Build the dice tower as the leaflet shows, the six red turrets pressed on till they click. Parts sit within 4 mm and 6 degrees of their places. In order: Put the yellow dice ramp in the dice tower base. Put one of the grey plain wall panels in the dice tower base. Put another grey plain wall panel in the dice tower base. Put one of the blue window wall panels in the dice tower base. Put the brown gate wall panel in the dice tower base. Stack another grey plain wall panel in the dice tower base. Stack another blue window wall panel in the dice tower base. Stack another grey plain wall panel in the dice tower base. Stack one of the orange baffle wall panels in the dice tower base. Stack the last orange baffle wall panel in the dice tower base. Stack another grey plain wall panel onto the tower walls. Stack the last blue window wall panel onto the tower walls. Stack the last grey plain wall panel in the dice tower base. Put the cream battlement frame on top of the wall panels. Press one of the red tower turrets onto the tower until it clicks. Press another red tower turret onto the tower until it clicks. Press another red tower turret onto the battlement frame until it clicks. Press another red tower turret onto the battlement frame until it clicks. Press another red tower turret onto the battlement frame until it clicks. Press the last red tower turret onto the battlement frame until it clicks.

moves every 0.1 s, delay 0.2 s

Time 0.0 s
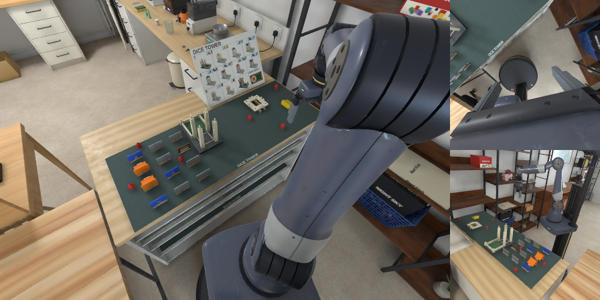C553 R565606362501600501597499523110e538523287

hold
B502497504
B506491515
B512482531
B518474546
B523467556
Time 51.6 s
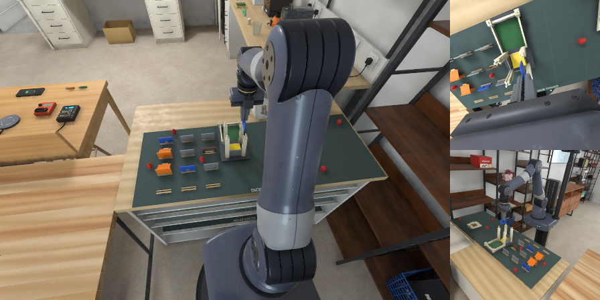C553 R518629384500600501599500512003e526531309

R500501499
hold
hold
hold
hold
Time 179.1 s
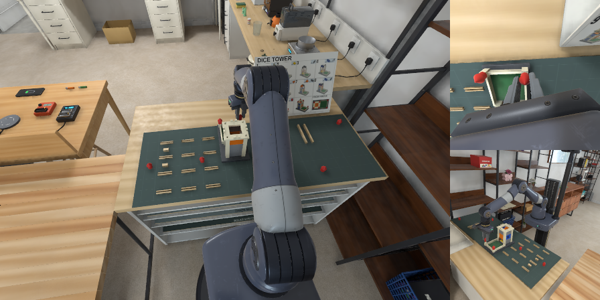C553 R518663422501600501593499537021e524568346

R500509499
R500509499
R500512499
R500513500499500500500
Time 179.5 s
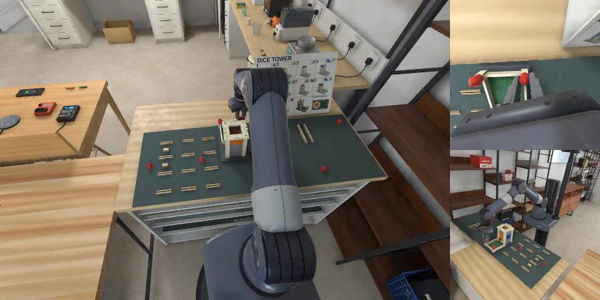C553 R518666422501600501593499537021e524569347

R500514499
hold
hold
R500509499
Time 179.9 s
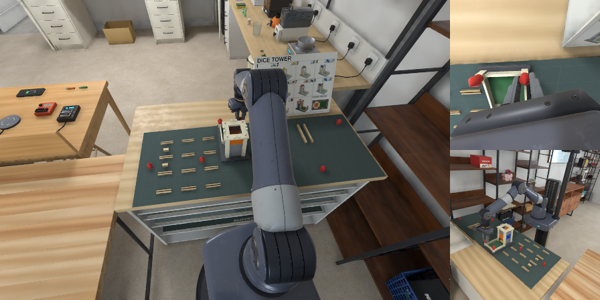C553 R518667423501600501593499537021e524570348

R500504499
R500500499
R500498499
R500497499
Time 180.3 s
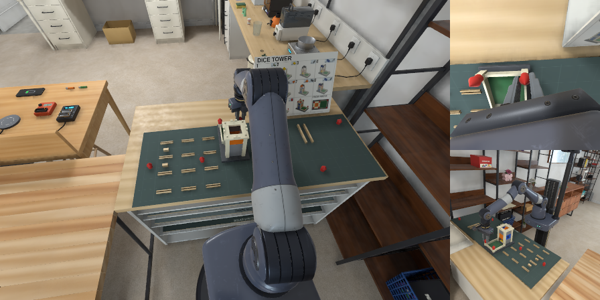C553 R518667422501600501593499537021e524569347

hold
hold
R500497499500500500514
hold
hold
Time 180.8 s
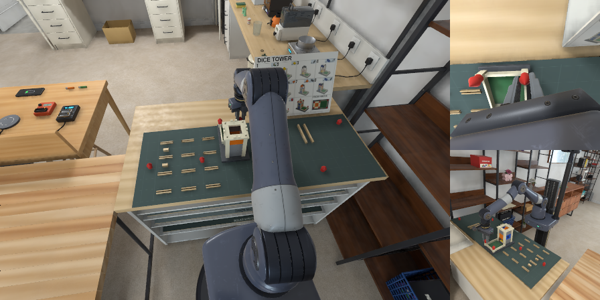C553 R518667422501600501593499537021e524569347

R501500499
hold
hold
hold
R500493499
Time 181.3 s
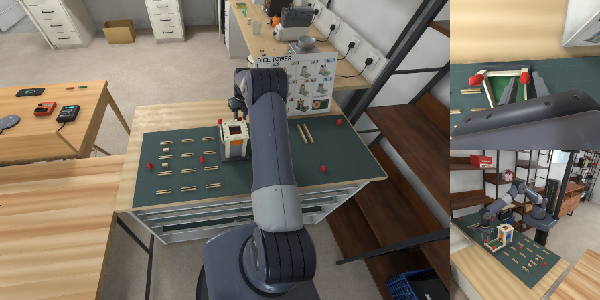C553 R518666422501600500593499537035e524569347

R501486499
R507479495
R515477489
R526478480
R536483473
